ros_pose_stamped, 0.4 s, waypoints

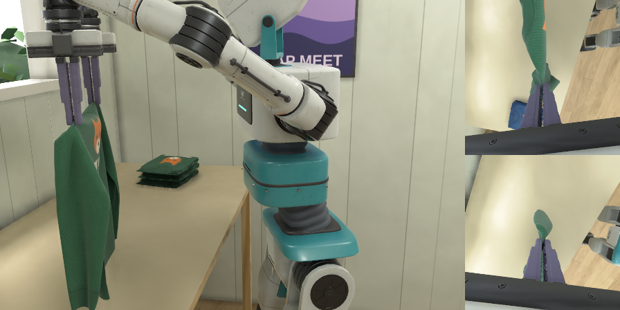R 525 -66 1234, 0 0 -100, -100 4 0, 5. L 525 226 1235, 0 0 -100, -100 -3 0, 4. Base. Camera 357 1138 1379, -15 -96 -25, -99 16 -2
right_pose: {position: {x: 0.5246, y: -0.0662, z: 1.2336}, orientation: {x: 0.692, y: -0.722, z: 0.000, w: 0.003}}
right_gripper: {position: 0.0048}
left_pose: {position: {x: 0.5251, y: 0.2260, z: 1.2346}, orientation: {x: 0.716, y: -0.698, z: -0.002, w: 0.000}}
left_gripper: {position: 0.0036}
base: {forward: 0.0000, left: 0.0000, turn_left: 0.000}

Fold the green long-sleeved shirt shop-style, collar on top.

right_pose: {position: {x: 0.5243, y: -0.0661, z: 1.2340}, orientation: {x: 0.692, y: -0.722, z: 0.000, w: 0.003}}
right_gripper: {position: 0.0064}
left_pose: {position: {x: 0.5249, y: 0.2260, z: 1.2348}, orientation: {x: 0.717, y: -0.698, z: -0.002, w: 0.000}}
left_gripper: {position: 0.0007}
base: {forward: 0.0000, left: -0.0001, turn_left: 0.000}
